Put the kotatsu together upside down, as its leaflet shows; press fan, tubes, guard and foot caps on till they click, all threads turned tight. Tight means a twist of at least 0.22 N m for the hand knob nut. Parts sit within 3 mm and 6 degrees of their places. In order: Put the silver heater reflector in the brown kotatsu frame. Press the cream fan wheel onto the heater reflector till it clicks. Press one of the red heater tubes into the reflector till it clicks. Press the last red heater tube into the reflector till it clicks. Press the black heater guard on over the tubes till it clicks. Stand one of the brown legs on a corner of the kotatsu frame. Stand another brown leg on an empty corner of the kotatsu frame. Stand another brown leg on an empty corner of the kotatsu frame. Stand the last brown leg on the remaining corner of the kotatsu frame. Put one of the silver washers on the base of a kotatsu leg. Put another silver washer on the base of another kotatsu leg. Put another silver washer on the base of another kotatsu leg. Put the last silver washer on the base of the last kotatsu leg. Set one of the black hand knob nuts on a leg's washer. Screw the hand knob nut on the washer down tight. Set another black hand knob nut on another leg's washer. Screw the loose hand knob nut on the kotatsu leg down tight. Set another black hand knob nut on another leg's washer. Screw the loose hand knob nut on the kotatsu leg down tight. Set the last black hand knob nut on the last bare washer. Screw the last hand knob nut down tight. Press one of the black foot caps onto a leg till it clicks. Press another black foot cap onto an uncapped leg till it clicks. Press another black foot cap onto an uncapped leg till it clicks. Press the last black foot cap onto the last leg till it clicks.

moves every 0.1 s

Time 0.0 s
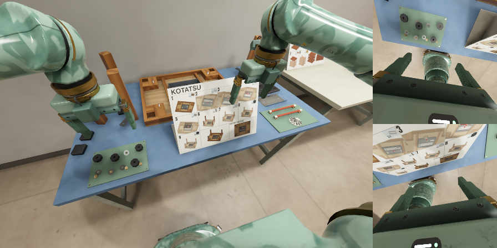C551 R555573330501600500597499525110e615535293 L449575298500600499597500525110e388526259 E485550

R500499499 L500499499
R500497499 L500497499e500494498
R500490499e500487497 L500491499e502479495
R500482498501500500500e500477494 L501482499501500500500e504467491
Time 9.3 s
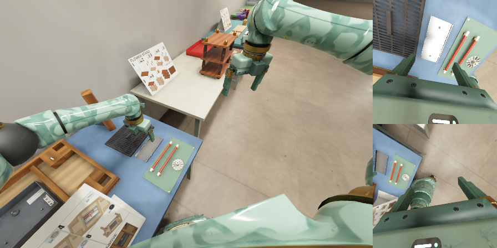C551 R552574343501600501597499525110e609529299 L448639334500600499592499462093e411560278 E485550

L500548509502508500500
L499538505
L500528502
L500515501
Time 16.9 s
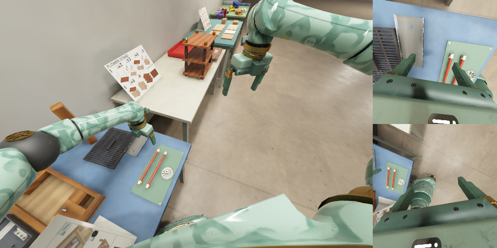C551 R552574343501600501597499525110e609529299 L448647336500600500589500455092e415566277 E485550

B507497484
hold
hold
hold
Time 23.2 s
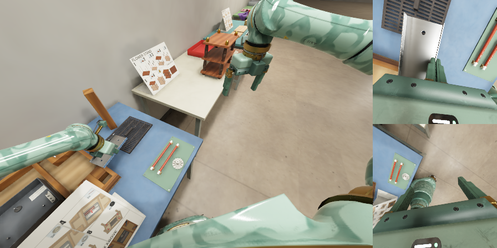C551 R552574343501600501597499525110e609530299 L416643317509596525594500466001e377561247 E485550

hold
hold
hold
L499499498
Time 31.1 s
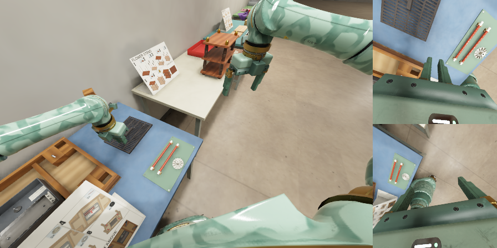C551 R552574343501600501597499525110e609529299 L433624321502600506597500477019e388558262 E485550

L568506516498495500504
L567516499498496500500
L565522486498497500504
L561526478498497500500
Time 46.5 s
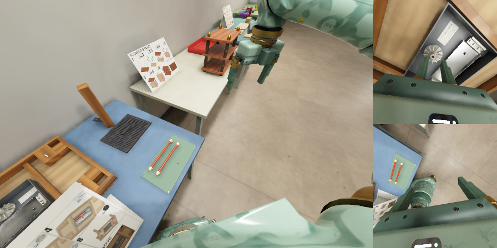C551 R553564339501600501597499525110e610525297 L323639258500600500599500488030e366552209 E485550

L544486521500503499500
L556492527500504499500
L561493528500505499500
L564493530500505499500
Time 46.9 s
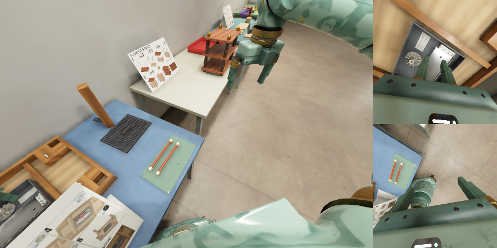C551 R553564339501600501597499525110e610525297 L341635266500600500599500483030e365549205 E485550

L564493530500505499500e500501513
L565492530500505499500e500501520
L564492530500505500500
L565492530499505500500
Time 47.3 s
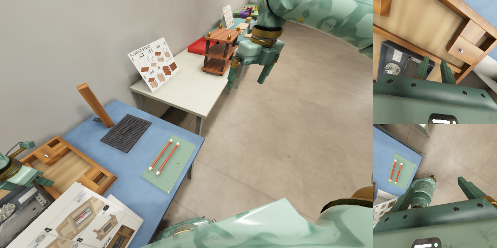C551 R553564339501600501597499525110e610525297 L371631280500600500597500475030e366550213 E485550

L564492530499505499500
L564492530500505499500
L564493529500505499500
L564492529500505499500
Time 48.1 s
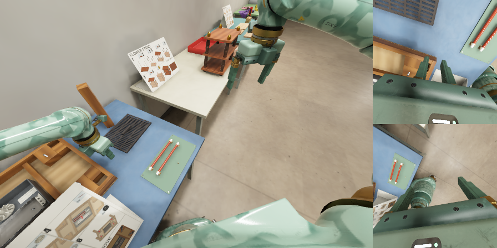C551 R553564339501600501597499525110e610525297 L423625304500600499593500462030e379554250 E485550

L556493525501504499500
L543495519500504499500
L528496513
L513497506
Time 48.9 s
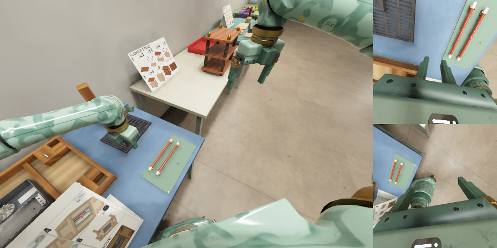C551 R553564339501600501597499525110e610525297 L443623313500600500591500458030e391554265 E485550

R500500499
R500501499e500498499 L499500499e501499499
Re500496499 Le503497498
Re500494498 L500500500e505495497
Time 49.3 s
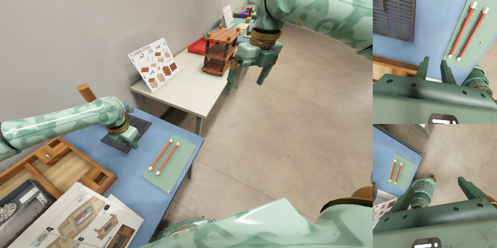C551 R553566340501600501597499525110e610525297 L443624314500600500591500458030e391555265 E485550

Re500492498 Le506493497
Re500491497 Le506492497
R500499500e500491498 Le506493496
Re500493498 L500499499e505494497
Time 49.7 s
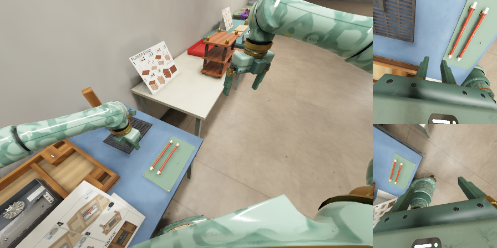C551 R552573343501600501597499525110e609530299 L442632317500600500591500458030e393560266 E485550

L500498499e503495498
hold
L500500500
hold
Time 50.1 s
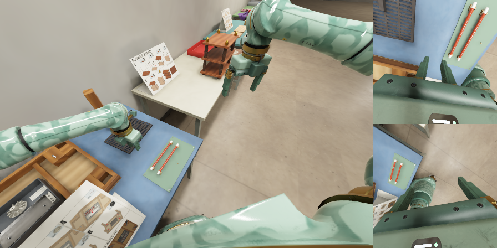C551 R552575343501600501597499525110e609530299 L442633317500600500591500458030e394560266 E485550

hold
hold
L509503498500501500500
L520508496500501500497
L537515492500502500500
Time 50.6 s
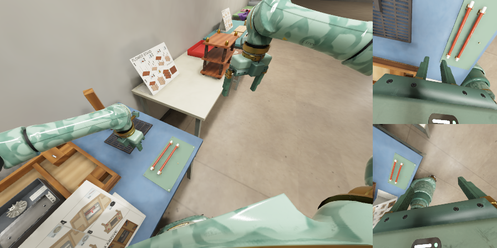C551 R552575343501600501597499525110e609530299 L446635317500600500590500457027e396562268 E485550

L550521490500504500500
L557524489500504500500
L556526489500504500500
L543528492
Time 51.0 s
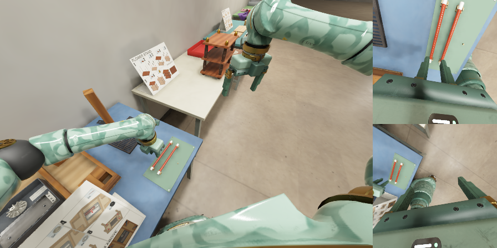C551 R552575343501600501597499525110e609530299 L467645312500600499588500452027e409569274 E485550

L528531494501502500500
L512529497
L504524498
L500514500
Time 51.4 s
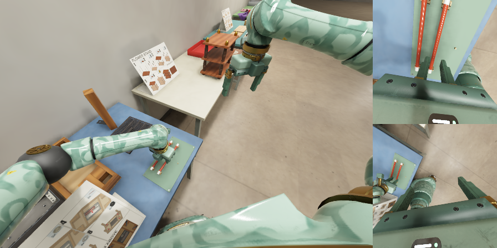C551 R552575343501600501597499525110e609530299 L474656311500600500587500451027e418576274 E485550

hold
hold
hold
hold
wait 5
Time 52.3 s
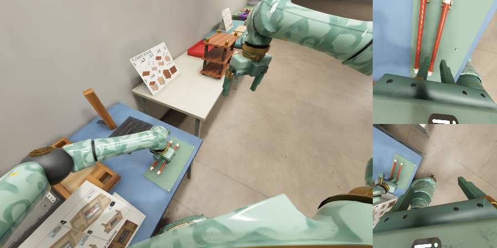C551 R552575343501600501597499525110e609530299 L474658311500600500587500451027e418577274 E485550

L502503506
L505508512
L508513516
L508516517500500500500
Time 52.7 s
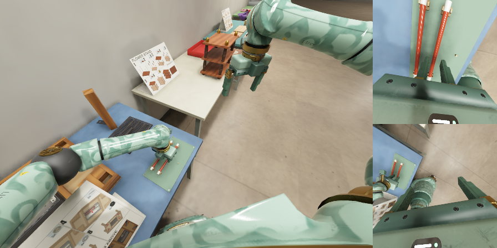C551 R552575343501600501597499525110e609530299 L476660314500600500587500451027e423579274 E485550

L505516511
L502514504
R500499499 L500508501
hold
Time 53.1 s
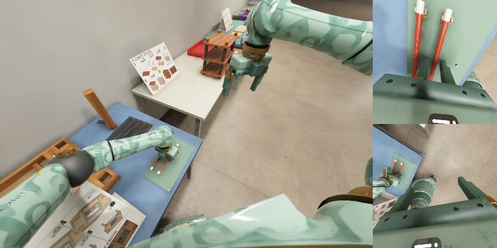C551 R552575343501600501597499525110e609530299 L478667318500600500587500451027e429582274 E485550

hold
L500500499500500500473
hold
hold
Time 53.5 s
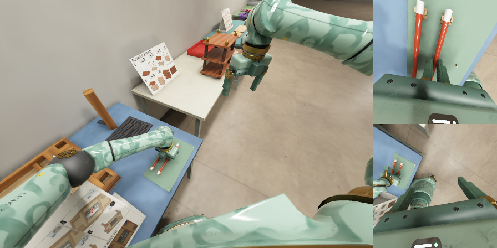C551 R552575343501600501597499525110e609530299 L478667318500600500587500451011e429582274 E485550

hold
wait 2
L500492500
L499483500
L499467500
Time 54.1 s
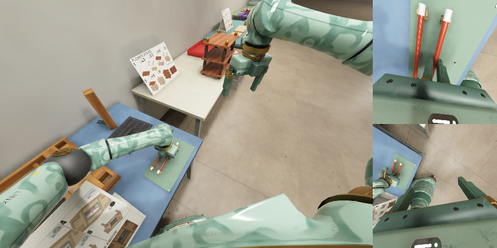C551 R552575343501600501597499525110e609530299 L477662318500600500587500451011e427580275 E485550

L497457499
L488456497
L475463494
L457472490
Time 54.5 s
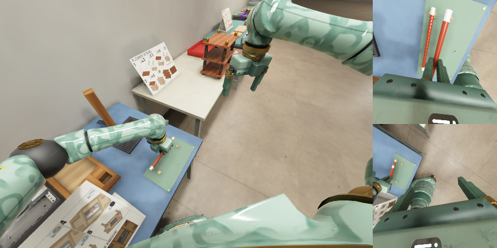C551 R552575343501600501597499525110e609530299 L470646317500600501587500451011e417572276 E485550

L443477487
L436480485
L434480485
L434481485
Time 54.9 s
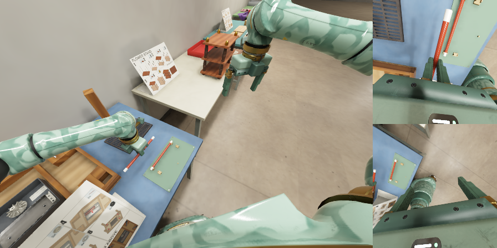C551 R552575343501600501597499525110e609530299 L448638312500600500587500451011e395565266 E485550

L434481485
L434480484
L433480484
L434481485
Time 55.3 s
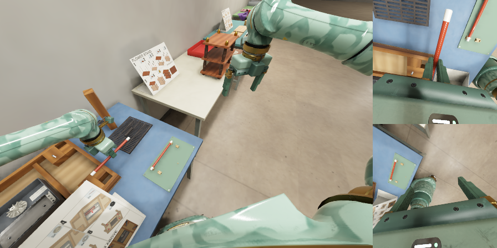C551 R552575343501600501597499525110e609530299 L417629305500600500587500451011e379558250 E485550

L433481485e475481460
L435484482
L439490478
L453506470
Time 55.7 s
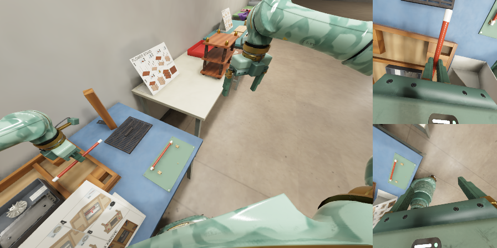C551 R552575343501600501597499525110e609530299 L392624298501600500587499451011e369552233 E485550

L468522461
L485538455
L493545454
L485543453
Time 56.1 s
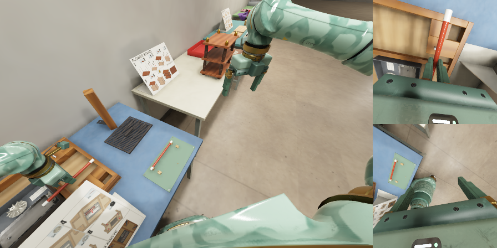C551 R552575343501600501597499525110e609530299 L385640280500600499587500451011e366554219 E485550

L468534455
L451520461
L440509468
L435502473
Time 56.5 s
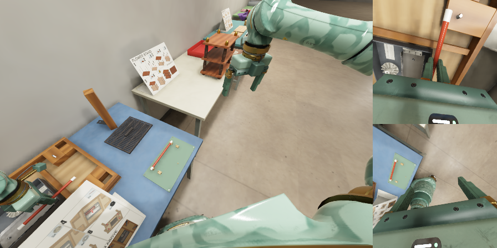C551 R552575343501600501597499525110e609530299 L364648265501600499587499451011e366552206 E485550

L435500475
L437499476
L443501478
L457510483
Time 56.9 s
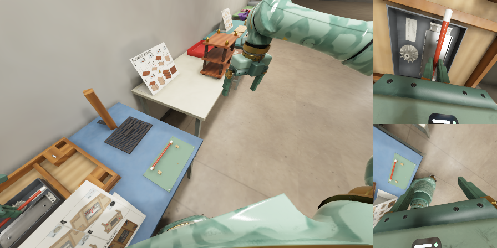C551 R552575343501600501597499525110e609530299 L341648256501600500587499451011e366551203 E485550

L473520489
L487524495
L496523499e502511513
L501514500e501505509
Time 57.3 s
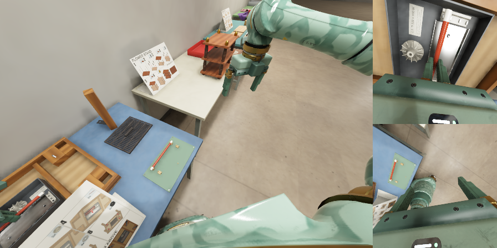C551 R552575343501600501597499525110e609530299 L334657253501600499587499451011e366556208 E485550

hold
L501500500
hold
hold
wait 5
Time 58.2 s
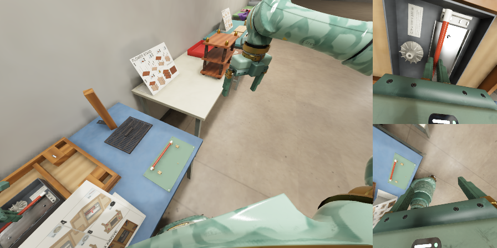C551 R552575343501600501597499525110e609530299 L334658253500600499587499451011e366556209 E485550

L501502498
L502505497
L502507498
L501509499
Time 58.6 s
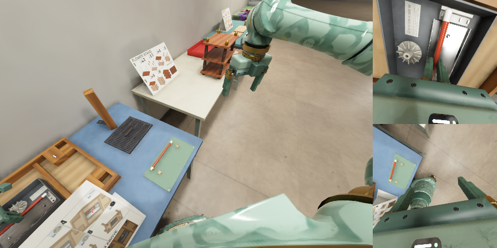C551 R552575343501600501597499525110e609530299 L334660253500600499587499451011e366557209 E485550

L500511500
L500513500
L500511500
L500511499
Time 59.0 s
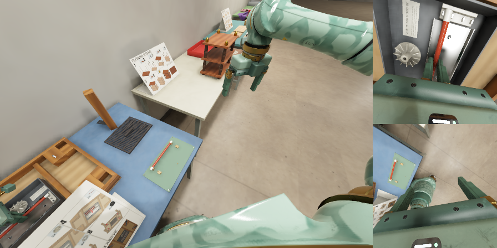C551 R552575343501600501597499525110e608530300 L334663253500600500587500451011e366560211 E485550

hold
hold
hold
hold
L501508499
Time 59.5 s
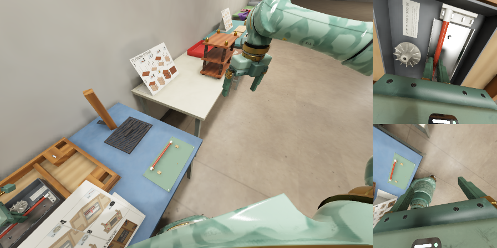C551 R552575343501600501597499525110e608530300 L333663253500600500587500451011e366560212 E485550

L501504499
L501501499
L501497499
hold
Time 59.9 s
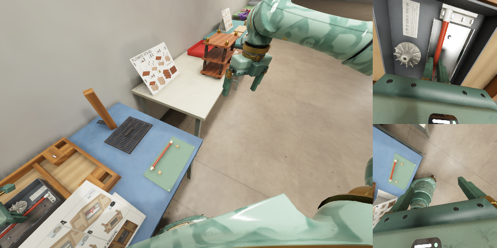C551 R552575343501600501597499525110e609530299 L335663253500600500587500451011e367559210 E485550

hold
hold
hold
L501497499500500500510
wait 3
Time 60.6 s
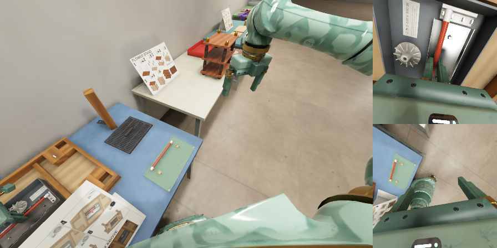C551 R552575343501600501597499525110e609530299 L335663253500600500587500451018e367559210 E485550

hold
L500498500
hold
hold
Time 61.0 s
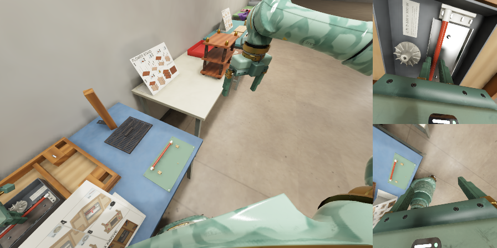C551 R552575343501600501597499525110e609530299 L335662253500600500587500451021e367559210 E485550

hold
hold
L500490500
L500480500
L501467501
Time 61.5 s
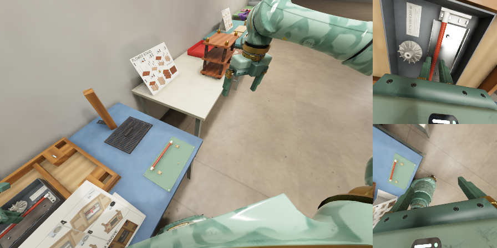C551 R552575343501600501597499525110e609530299 L335659253500600500587500451021e366556208 E485550

L504463503
L514472509
L525487517
L536496527
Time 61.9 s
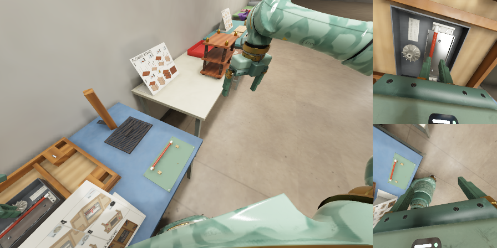C551 R552575343501600501597499525110e609530299 L342648258500600500587500451021e366551204 E485550

L545499533
L548500535
L550500536
L549499536e502508525
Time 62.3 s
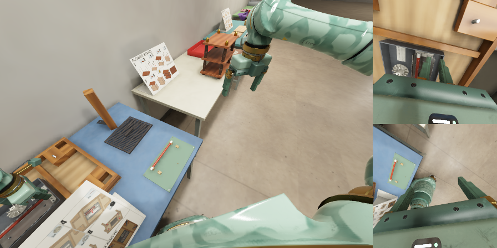C551 R552575343501600501597499525110e609530299 L362648273500600500587500451021e366554210 E485550

L550499536e503507530
L549499536
L549500536
L550500536
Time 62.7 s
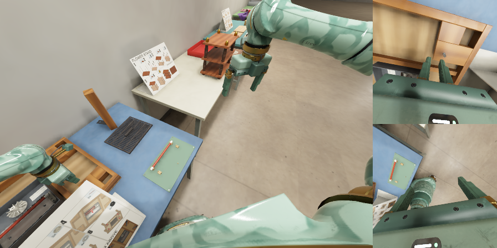C551 R552575343501600501597499525110e609530299 L380648286500600500587500451021e368558224 E485550

L549499535
L549499536
L549499536
L549500535e522507542
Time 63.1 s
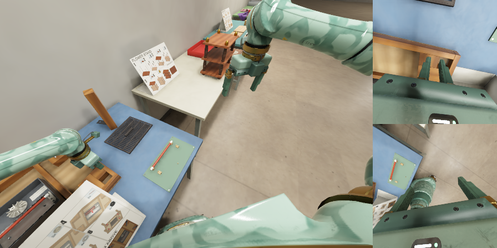C551 R552575343501600501597499525110e609530299 L400648301500600500587500451021e375563240 E485550

L550499535
L557498534
L564498530501500500503
L569498522
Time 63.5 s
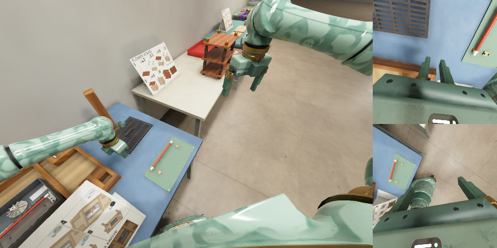C551 R552575343501600501597499525110e609530299 L427647316500600500587500451024e387566258 E485550

L571497514
L568497505
L563497499500500499500
L553501496
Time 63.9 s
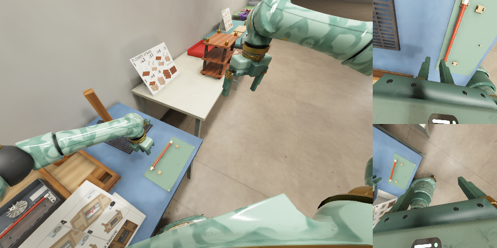C551 R552575343501600501597499525110e609530299 L454646318500600500587500451024e402568270 E485550

L543506496500500499503
L527516498e521509508
L514525499
L505525500
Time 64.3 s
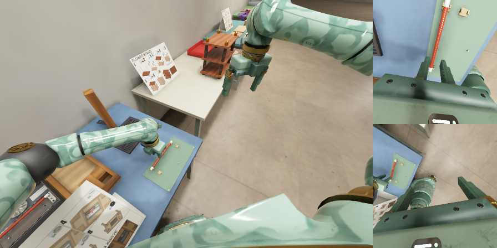C551 R552575343501600501597499525110e609530299 L465654317500600500587500451027e412572274 E485550

L501518499
L500509499
L500503499
hold
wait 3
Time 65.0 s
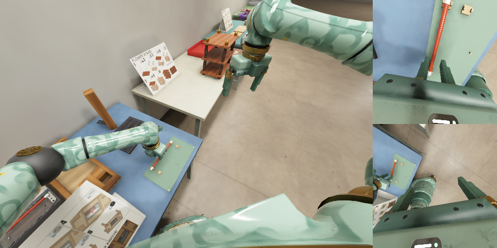C551 R552575343501600501597499525110e609530299 L465658317500600500587500451027e414575273 E485550

hold
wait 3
L502503506
L505508512
L508513516500501501500
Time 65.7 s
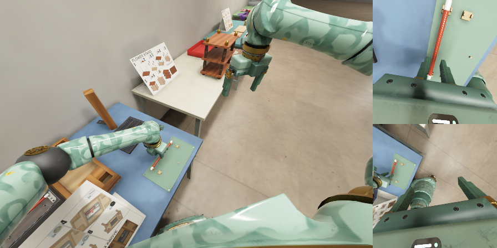C551 R552575343501600501597499525110e609530299 L466660320500600500587500451027e417576274 E485550

L508516517
L505517511
L502514504
L500508500
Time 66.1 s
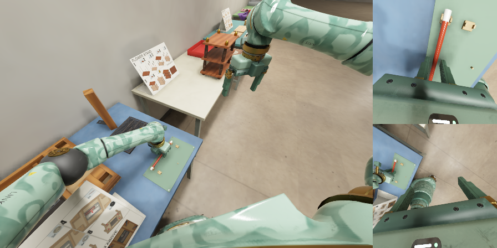C551 R552575343501600501597499525110e609530299 L468667324500600499587500450027e425580274 E485550

hold
L500500500
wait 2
L500499499500500500473
hold
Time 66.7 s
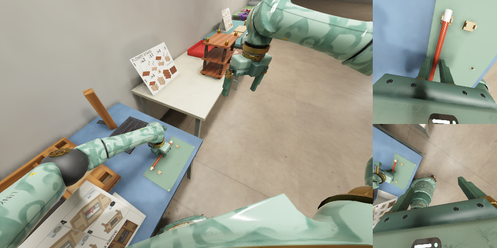C551 R552575343501600501597499525110e609530299 L468667324500600500587500450011e425580274 E485550

hold
L500500500
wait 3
L500492500
L500483500
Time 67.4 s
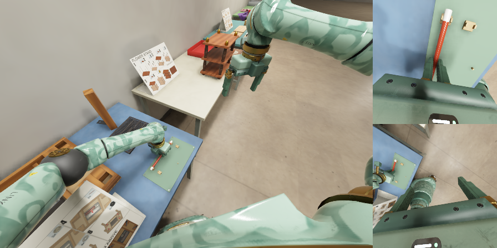C551 R552575343501600501597499525110e609530299 L468666324500600500587500450011e425580274 E485550

L500467500
L497456498
L487455495
L474463491e465476496
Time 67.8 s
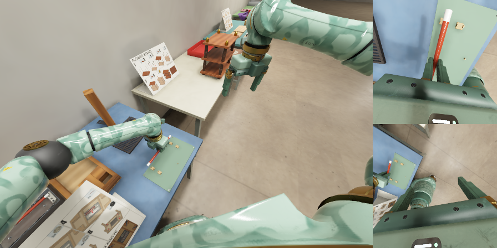C551 R552575343501600501597499525110e609530299 L466650323500600501587501450011e416572276 E485550

L457471486e455478487
L444477482e449481478
L437479480e448482470
L435478480
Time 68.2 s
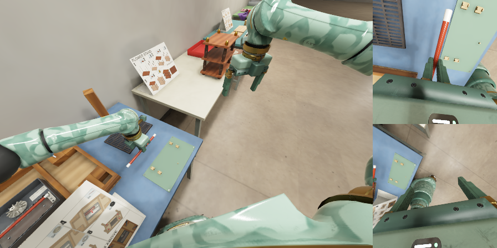C551 R552575343501600501597499525110e609530299 L445640317500600501587500450011e396563268 E485550

L434478479
L435478479
L434478479
L434478479
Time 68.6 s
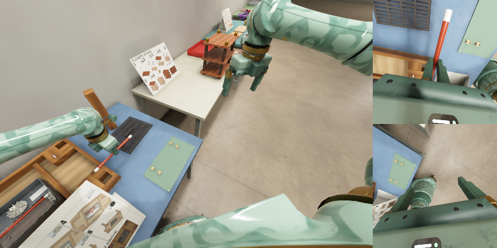C551 R552575343501600501597499525110e609530299 L418631309500600500587500450011e379556251 E485550

L435479478
L436481476
L444494470
L456508463
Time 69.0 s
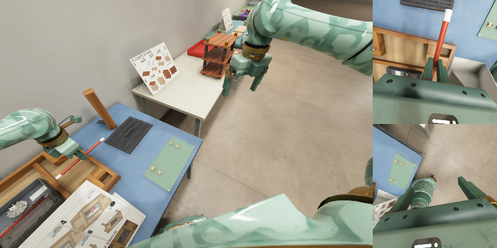C551 R552575343501600501597499525110e609530299 L393624299500600500587500450011e369551233 E485550

L476527456
L492540453
L494546450
L484542449
